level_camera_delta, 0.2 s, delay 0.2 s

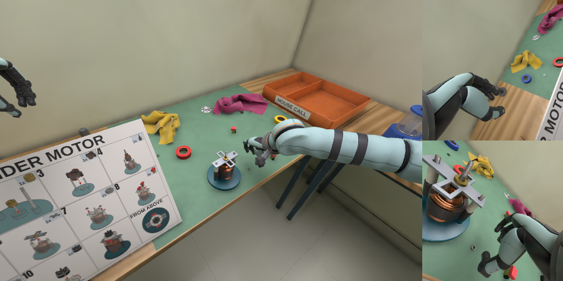R 148 460 399, 0 100 0, -40 0 92, 30, tips 13 10 91, 13 69 92, 5 36 62. L -344 180 276, 0 100 0, 22 0 -98, 23, tips 13 -22 104, 20 -57 105, 5 -57 106. Base. Camera 507, 1 69 73, 100 -2 0

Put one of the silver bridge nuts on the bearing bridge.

R502502501500500500500t500500500i500500500m500500500 L500500500500500500499i500500500m500500500 B500500500
